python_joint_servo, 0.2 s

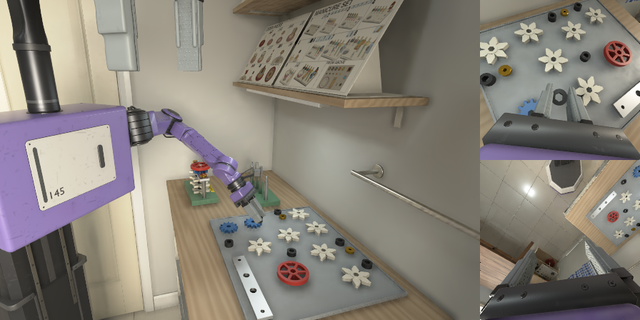R joints 157 -1 16 49 48 -139 67, 508 -166 581, 0 0 -100, 0 100 0, 94. L joints 100 112 51 128 33 39 26, 418 433 78, 64 -1 -77, -2 -100 0, 29. Torso joints 834. Base. Camera 702 -416 572, -37 88 -30, 92 39 1
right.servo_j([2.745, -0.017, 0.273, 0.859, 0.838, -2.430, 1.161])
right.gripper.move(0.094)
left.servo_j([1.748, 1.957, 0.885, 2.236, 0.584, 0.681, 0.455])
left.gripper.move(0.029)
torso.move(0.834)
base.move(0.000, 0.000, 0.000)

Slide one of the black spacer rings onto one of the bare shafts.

right.servo_j([2.743, -0.019, 0.273, 0.855, 0.840, -2.433, 1.163])
left.servo_j([1.764, 1.993, 1.018, 2.170, 0.679, 0.800, 0.411])
left.gripper.move(0.000)
